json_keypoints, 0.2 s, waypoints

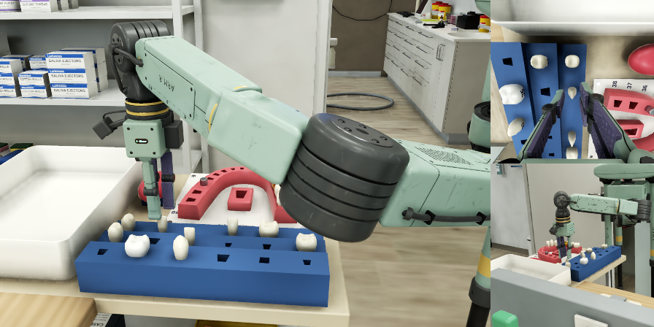R 725 -151 70, 0 0 -100, -26 -96 0, 25. Base. Camera 684 502 402, -14 -91 -38, -99 16 -1
{"arm": {"points": [725.6, -151.4, 189.6, 731.1, -129.8, 69.6, 719.3, -173.1, 69.7]}, "base": [0.0, 0.0, 0.000]}

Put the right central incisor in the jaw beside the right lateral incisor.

{"arm": {"points": [726.5, -151.5, 181.6, 732.1, -129.8, 61.6, 720.3, -173.2, 61.6]}, "base": [-0.1, 0.0, 0.000]}
